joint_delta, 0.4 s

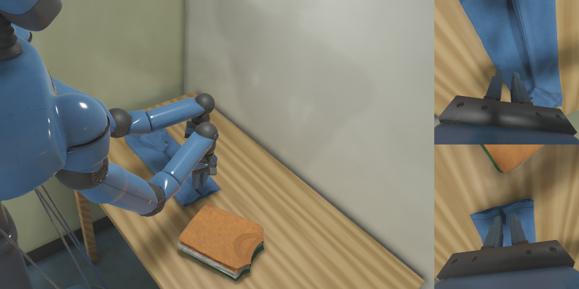R joints -22 30 73 3 -106 -62, 553 -8 877, -8 3 -100, -99 8 8, 20. L joints -9 41 54 -4 -102 63, 635 142 884, -11 9 -99, -80 58 14, 22. Torso joints 699. Base. Camera -149 -930 2016, 50 59 -64, 80 -60 6

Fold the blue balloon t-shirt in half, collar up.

R507455571526510627503 L483494508491507446502 B500500500
